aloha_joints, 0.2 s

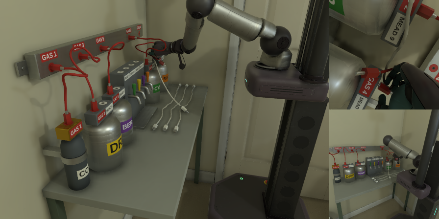R joints -23 67 -60 109 -4 -53 -25, 628 -264 225, 48 -84 -25, 87 50 0, 12, tips 18 28 107, 17 67 108, 6 44 77, -10 40 66, -22 39 60. Torso joints 698. Base. Camera 251 1084 508, 22 -88 -41, -97 -24 0
[-0.407, 1.164, -1.047, 1.910, -0.061, -0.925, -0.443, 0.12, 0.018, 0.028, 0.107, 0.017, 0.067, 0.108, 0.006, 0.044, 0.077, -0.010, 0.040, 0.066, -0.022, 0.039, 0.060, 0.698, 0.000, 0.000, 0.000]

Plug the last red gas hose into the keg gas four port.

[-0.403, 1.165, -1.047, 1.905, -0.063, -0.921, -0.442, 0.12, 0.018, 0.029, 0.107, 0.017, 0.066, 0.108, 0.005, 0.044, 0.078, -0.010, 0.040, 0.066, -0.021, 0.039, 0.060, 0.697, 0.000, 0.000, 0.000]
